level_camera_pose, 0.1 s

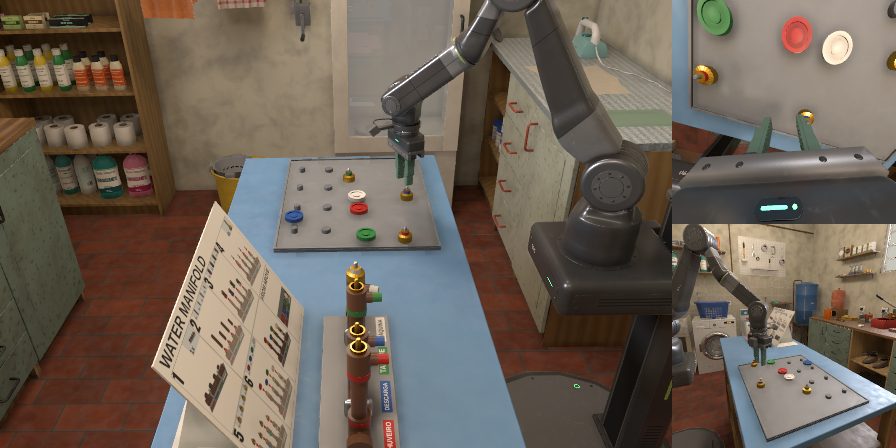R 158 691 1350, 0 100 -1, -38 1 92, 34. Base. Camera 791, -1 52 85, 100 3 0
R540673588500600499462501592034 B500500500

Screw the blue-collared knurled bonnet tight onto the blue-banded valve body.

R542676597500600500447500585034
